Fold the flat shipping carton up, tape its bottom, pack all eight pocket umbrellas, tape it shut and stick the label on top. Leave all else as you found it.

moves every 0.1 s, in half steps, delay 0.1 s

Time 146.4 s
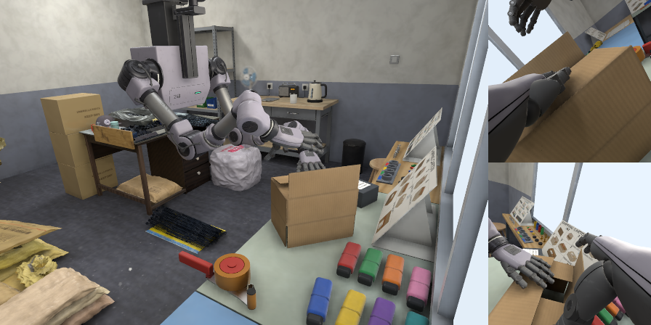C520 R534579478519590540597477505096t515462607i529632604m505633605r481634602l455625582e450577506 L557624515500592462499538592030t556396574i530357597m505346602r480357599l456377585e490594598

hold
R496500501 Li499505505
hold
Li499506505
Rt500502501i500498503m500499501 Li499504504
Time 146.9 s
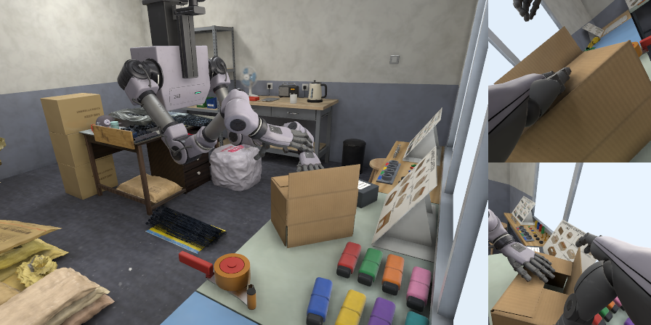C520 R528578476519590539597477505096t515462607i529632604m505633605r481634602l455625581e444580502 L557625515500593464499536593029t556396574i530358599m505346602r480355597l456378585e490593597

Rt500508507i499490511m500494507r500496504l500499502
Rt500516512i498482516m500489512r501488511l501494507
Rt500521513i497476516m500480516r502479516l503487515 Li500503504
Rt500516509i498483510m500479514r502478515l503485515
Rt500511505i499490505l504484514 Li500503503
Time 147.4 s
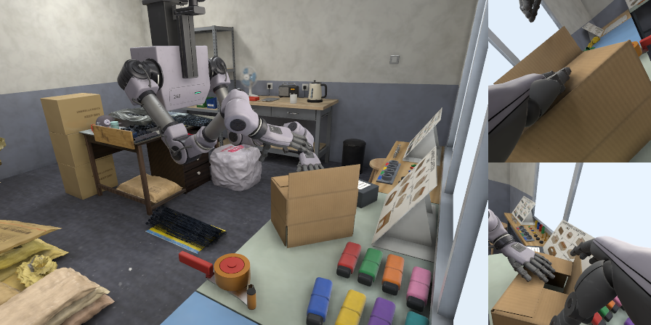C520 R528578477519590539597478505096t515480620i527612622m505618620r483618615l457617592e444580502 L557625516501594465499535594030t556396574i530358598m505346602r480355597l456378585e490593597

Rr501492504
Rm500497501r500497502l501494504
R499502498498500500500t500502501i500498501m500498500r500496501l501497502 L499500504
R495510470484504496500t500505501i500495501m500495500r501494500l501496502 L495464511494502501500
R488518436465508492500t500508501i499492501m500492500r501491500l501494503 L492422519485504501500i500503503
